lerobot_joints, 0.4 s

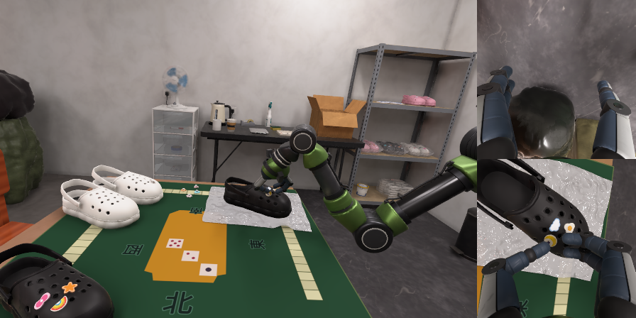R joints 12 36 108 -7 -107 139, 607 -416 840, -7 -48 -88, -96 -21 19, 17, tips 0 -18 130, 12 16 131, -12 16 130. L joints 0 26 45 0 -99 0, 564 221 372, 20 0 -98, -98 0 -20, 126, tips 0 75 145, 12 -74 147, -12 -74 147. Torso joints 336. Camera 777 384 1192, -6 -95 -29, -100 3 8
{"right_j1.pos": 12.2, "right_j2.pos": 36.0, "right_j3.pos": 107.8, "right_j4.pos": -6.5, "right_j5.pos": -106.7, "right_j6.pos": 139.5, "right_grip.pos": 13, "right_thumb_x.pos": 0.0, "right_thumb_y.pos": -17.7, "right_thumb_z.pos": 129.9, "right_index_x.pos": 11.5, "right_index_y.pos": 16.4, "right_index_z.pos": 130.5, "right_middle_x.pos": -11.5, "right_middle_y.pos": 16.2, "right_middle_z.pos": 130.4, "left_j1.pos": 0.0, "left_j2.pos": 25.6, "left_j3.pos": 45.0, "left_j4.pos": 0.0, "left_j5.pos": -98.7, "left_j6.pos": 0.0, "left_grip.pos": 100, "left_thumb_x.pos": 0.0, "left_thumb_y.pos": 75.2, "left_thumb_z.pos": 145.4, "left_index_x.pos": 11.5, "left_index_y.pos": -74.1, "left_index_z.pos": 146.5, "left_middle_x.pos": -11.5, "left_middle_y.pos": -74.1, "left_middle_z.pos": 146.5, "t1.pos": 336.0}

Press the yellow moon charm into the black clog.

{"right_j1.pos": 12.8, "right_j2.pos": 35.4, "right_j3.pos": 108.9, "right_j4.pos": -6.2, "right_j5.pos": -107.2, "right_j6.pos": 139.0, "right_grip.pos": 14, "right_thumb_x.pos": 0.0, "right_thumb_y.pos": -17.4, "right_thumb_z.pos": 129.9, "right_index_x.pos": 11.5, "right_index_y.pos": 16.7, "right_index_z.pos": 130.7, "right_middle_x.pos": -11.5, "right_middle_y.pos": 16.3, "right_middle_z.pos": 130.3, "left_j1.pos": 0.0, "left_j2.pos": 25.6, "left_j3.pos": 45.0, "left_j4.pos": 0.0, "left_j5.pos": -98.7, "left_j6.pos": 0.0, "left_grip.pos": 100, "left_thumb_x.pos": 0.0, "left_thumb_y.pos": 75.2, "left_thumb_z.pos": 145.4, "left_index_x.pos": 11.5, "left_index_y.pos": -74.1, "left_index_z.pos": 146.5, "left_middle_x.pos": -11.5, "left_middle_y.pos": -74.1, "left_middle_z.pos": 146.5, "t1.pos": 336.0}
